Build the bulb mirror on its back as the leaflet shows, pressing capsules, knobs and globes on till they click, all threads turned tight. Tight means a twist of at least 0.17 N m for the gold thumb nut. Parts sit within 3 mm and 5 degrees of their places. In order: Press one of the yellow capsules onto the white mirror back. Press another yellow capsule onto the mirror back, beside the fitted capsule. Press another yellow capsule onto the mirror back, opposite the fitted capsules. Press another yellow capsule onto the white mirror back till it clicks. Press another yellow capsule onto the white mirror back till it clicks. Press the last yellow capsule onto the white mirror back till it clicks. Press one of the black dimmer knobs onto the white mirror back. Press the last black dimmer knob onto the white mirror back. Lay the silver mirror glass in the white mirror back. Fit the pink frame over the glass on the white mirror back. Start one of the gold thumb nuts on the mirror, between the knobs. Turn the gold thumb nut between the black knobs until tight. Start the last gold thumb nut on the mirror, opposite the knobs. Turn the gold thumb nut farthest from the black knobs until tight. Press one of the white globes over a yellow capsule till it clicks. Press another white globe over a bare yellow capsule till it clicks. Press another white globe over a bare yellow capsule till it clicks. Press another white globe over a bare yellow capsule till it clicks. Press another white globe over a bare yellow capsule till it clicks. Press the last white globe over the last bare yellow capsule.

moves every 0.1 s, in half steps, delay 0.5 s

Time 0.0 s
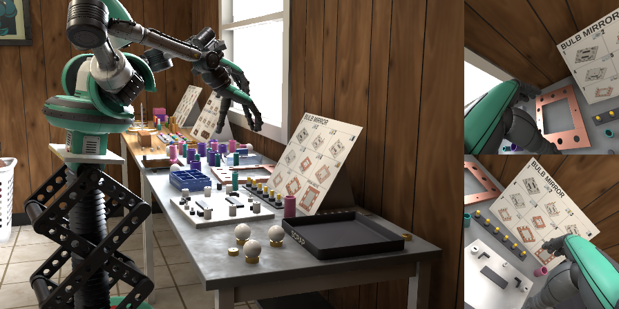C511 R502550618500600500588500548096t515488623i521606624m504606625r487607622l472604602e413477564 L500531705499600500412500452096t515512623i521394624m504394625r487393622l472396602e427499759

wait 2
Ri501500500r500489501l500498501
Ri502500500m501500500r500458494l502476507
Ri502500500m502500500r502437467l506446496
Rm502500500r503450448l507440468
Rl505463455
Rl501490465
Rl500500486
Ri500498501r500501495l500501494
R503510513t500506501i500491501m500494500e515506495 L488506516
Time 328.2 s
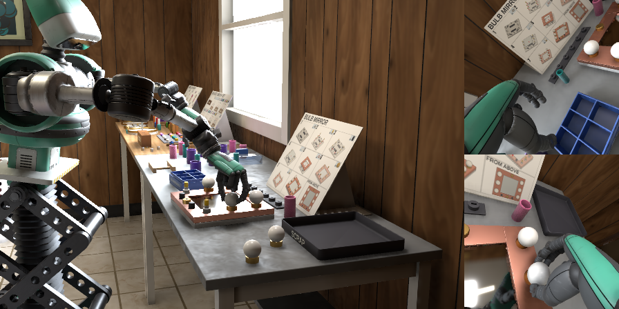C511 R499597597500600500593500462032t513521624i524567625m505568625r490542556l478542551e444520533 L467576707500600500401500514055t515488624i524418626m507418625r490460566l478461560e365519742

R500500500t500501500i500500501m500499500
R500498500t500499500i500501500m500501500
R500494502t500499500i500502500m500502500
R500478502t500499499i500502499m500502499
R499462494500498500500t500498500i500503500m500502500
R504454464500490500500t501494500i500509500m500508500r500500503l500499503
R510454432500480500500t501492500i500512500m501510500r500499504e465470430
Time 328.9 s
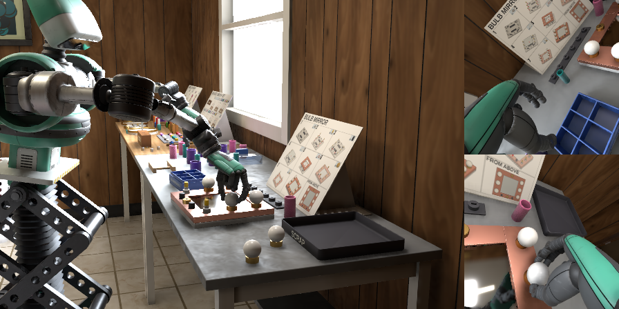C511 R499596597500600500593500462034t513519625i524568626m505569625r490542556l478542551e444520533 L467576707500600500401500514055t515488624i524418626m507418625r490460566l478461560e365519742

R516468405500474500500t501495500m501508500r500497505l501498506e450472414
R519482392500472500500t501498500r500499505l500499503
R518494387500472500500i499501500r500500504l500500503
R520498388500472500500r500501503l500500502
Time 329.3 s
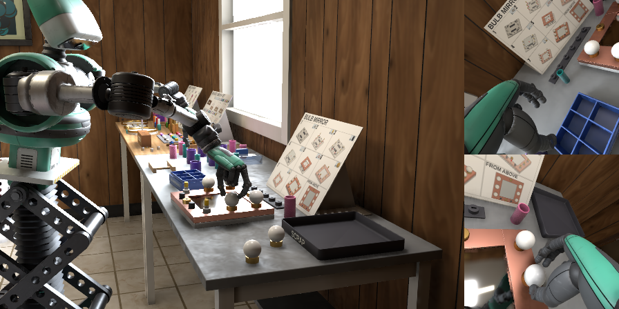C511 R499591596500600500593500463039t513517624i524571626m505572625r490542556l478542551e442517529 L467576707500600500401500514055t515488624i524418626m507418625r490460566l478461560e365519742

R520500388500472500500r500500502e436498438
R518500387500472500500r500500502
R518504389500472500500l501500501
R518512389500470500500r500500501
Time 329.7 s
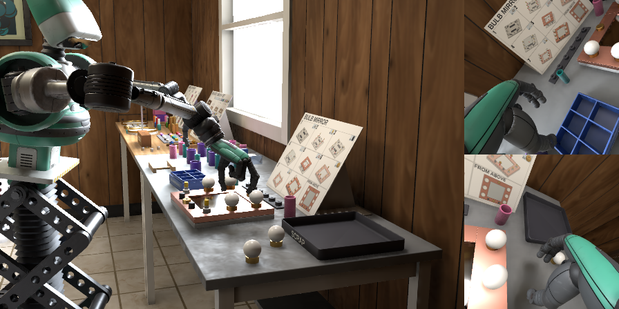C511 R503585576500600500598500482055t514511624i524582625m506581625r490540563l478540556e430514510 L467576707500600500401500514055t515488624i524418626m507418625r490460566l478461560e365518742

R519528393500470498500l500499501
R516542403500472498500l500499501
R514546423500476500500
R510538447500482500500e505510503
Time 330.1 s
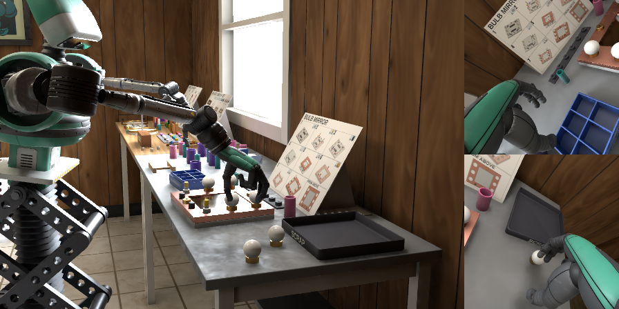C511 R507585552500600500600500503055t515511624i523582625m506582625r490540565l478540558e417515499 L467576707500600500401500514055t515488624i524418626m507418625r490460566l478461560e365518742

R504522474500490498500
R500506492
hold
hold
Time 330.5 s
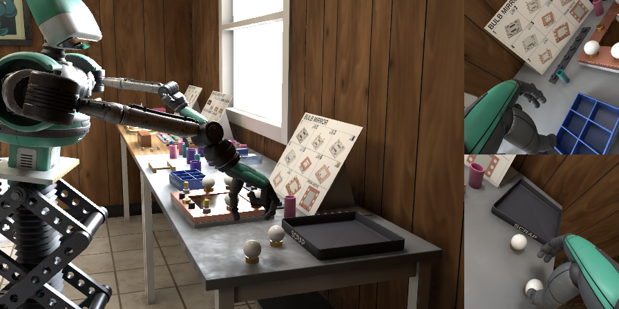C511 R511592530500600500597500523055t515511624i523582625m506582625r490540566l478539560e413519495 L467576707500600500401500514055t515488624i524418626m507418625r490460566l478461560e365518742

R495520503500500502500t500503500i500497500m500497500
R491540502t500505500i500495500m500495500
R493544503t500505500m500495500
R498534500500502500500t500504500i500495500m500495500
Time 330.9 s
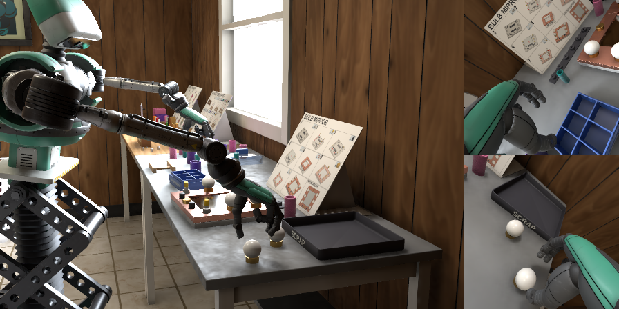C511 R511596525501600500596499529055t515511624i523582625m506582625r490540566l479539560e413519496 L467576707500600500401500514055t515488624i524418626m507418625r490460566l478461560e365518742

R500520500t500504500i500495500m500495500
Rt500504500i500495500m500495500
Rt500504500i500495500m500495500
Rt500504500i500495500m500495500
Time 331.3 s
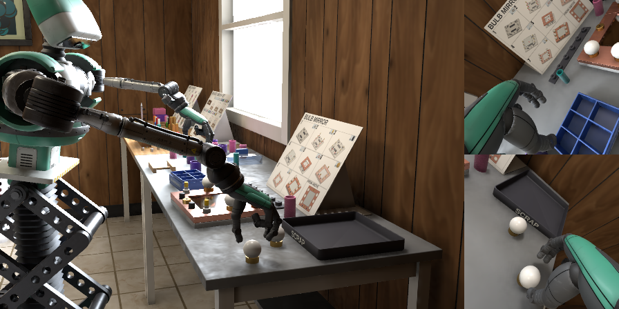C511 R510601525500600500596500529048t515515624i523578625m506578625r490540566l479539560e414521496 L467576707500600500401500514055t515488624i524418626m507418625r490460566l478461560e365518742

Rt500499500i500495500m500495500
Rt500505499i500497499m500498499
Rt501517496i499494498m500495497r500500498l500500498
Rt502528492i499490497m500491496r500500497l501500497
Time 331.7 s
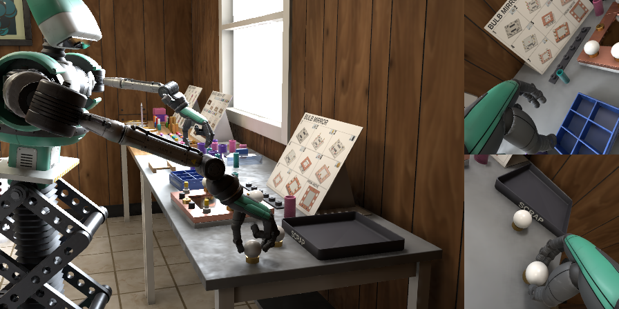C511 R510605526500600500596500529038t515519624i523572626m506572625r490540566l479539560e414522497 L467576707500600500401500514055t515488624i524418626m507418625r490460566l478461560e365518742

R500496500t503529492i499487497m500488496r500500497
R498486500i498485496m499487496r500500497l501501497
R497474505r500500497
R487458528498510500500r500500497l500500498
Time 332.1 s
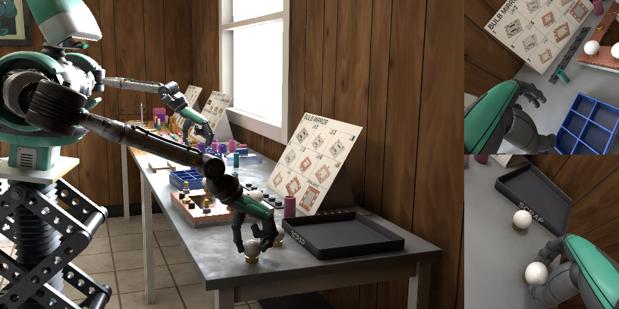C511 R510605526500600500596500529035t515519624i524569625m506569625r490540566l479539560e414522497 L467576707500600500401500514055t515488624i524418626m507418625r490460566l478461560e365518742

R476446552498520501500r500500497l500500498
R467438572500526502500
R464440582500528500500i499485496r500501497l500501498
R461452589500530500500e513482507
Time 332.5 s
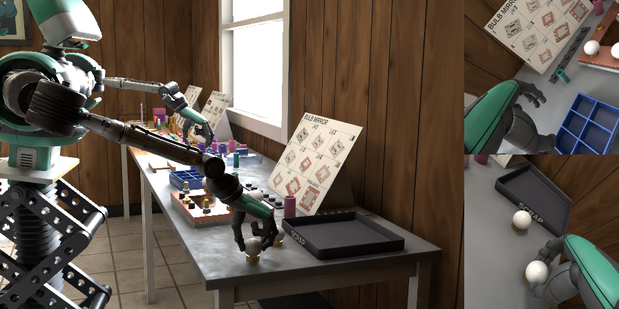C511 R510603526500600500596500528032t515522624i524570625m506569625r490540562l479540556e413521496 L467576707500600500401500514055t515488624i524418626m507418625r490460566l478461560e365518742

R459468595500530502500e529482517
R456484599500530502500t502528492r500501499l500501499
R456492603500528502500
R453500604500528502500
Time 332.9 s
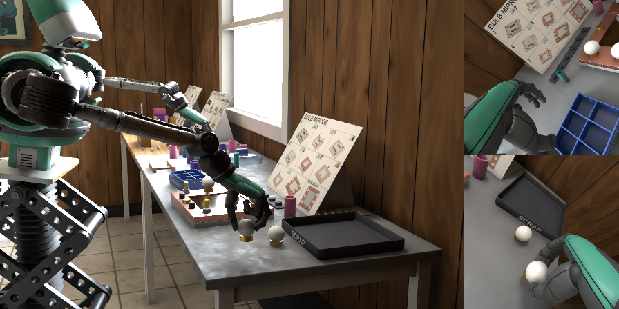C511 R505592538500600500599500514032t515522624i523570625m505568625r490540559l479540553e411517494 L467576707500600500401500514055t515488624i524418626m507418625r490460566l478461560e365518742

R455500605500528500500r499501499e567494557
R456502603500528500500e570494568
R456502599500528502500e569498576
R462502584500522502500e556504568
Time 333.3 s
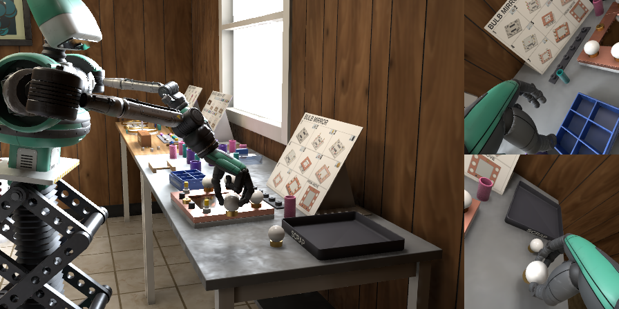C511 R496586558500600500600500492032t515522624i524570625m505568625r490541557l478541552e418515499 L467576707500600500401500514055t515488624i524418626m507418625r490460566l478461560e365519742

R473498562500516500500e539502554
R484500533500510502500
hold
hold
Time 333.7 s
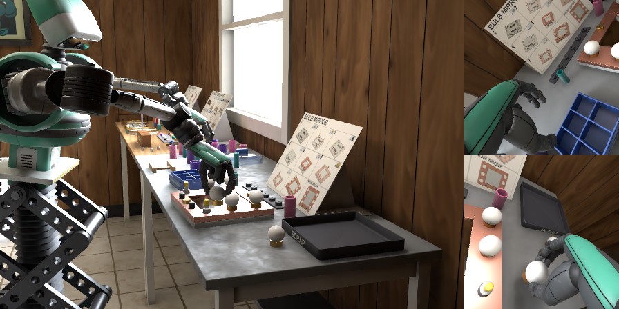C511 R486586580500600500596500472032t515522624i524570625m505568625r490542556l478542551e433514513 L467576707500600500401500514055t515488624i524418626m507418625r490460566l478461560e365519742

hold
hold
hold
R498512501
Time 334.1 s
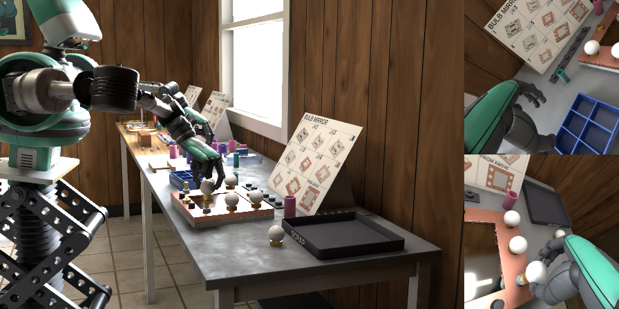C511 R481586591499600500592500461032t515522624i524570625m505568625r490542556l478542551e438515521 L467576707500600500401500514055t515488624i524418626m507418625r490460566l478461560e365518742

R498526501
R498534500
R498534500
R500530500
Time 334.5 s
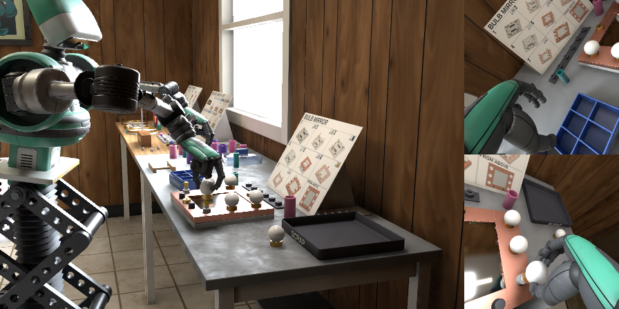C511 R482586591499600500592501461032t515522624i524570625m505568625r490542556l478542551e438515521 L467576707500600500401500514055t515488624i524418626m507418625r490460566l478461560e365518742

R500524500
R500514500500500498500
hold
hold
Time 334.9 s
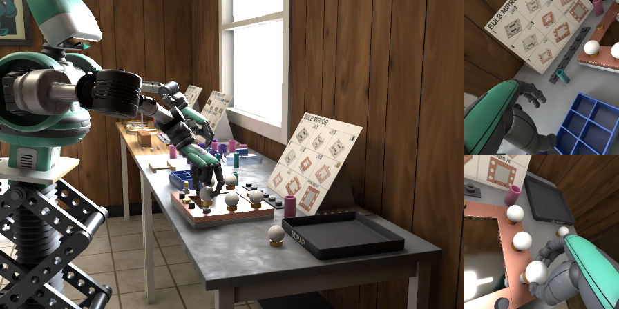C511 R481592591499600500592501462032t515522624i524570625m505568625r490542556l478542551e439518522 L467576707500600500401500514055t515488624i524418626m507418625r490460566l478461560e365518742

hold
R500508500
R500514500
R500520500
